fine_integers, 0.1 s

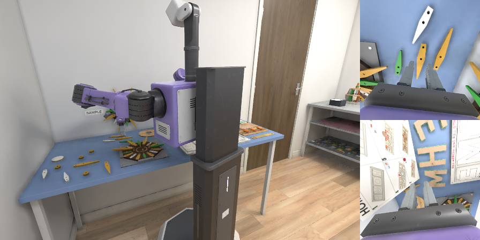R 399 -210 197, 0 0 -100, -97 26 0, 21. L 562 167 43, 0 -1 -100, 93 -36 0, 32. Base. Camera -526 516 455, 76 -58 -29, -62 -79 -2
39946,-21010,19723,19114,-24899,-34,2097,56166,16676,4309,25824,17809,-40,3223,0,0,0

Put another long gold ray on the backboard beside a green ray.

39921,-21006,19708,19101,-24889,-41,2097,56226,16766,3768,25745,17926,-37,3223,0,0,0
